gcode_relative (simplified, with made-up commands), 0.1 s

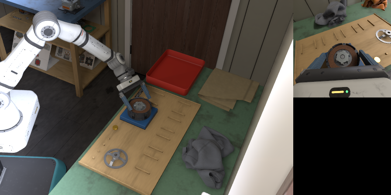R 693 73 103, 53 -55 -65, -73 -69 -1, 110. Base. Camera 683 -1056 1188, 3 73 -68, 100 1 5

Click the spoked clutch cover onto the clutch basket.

G4 P0
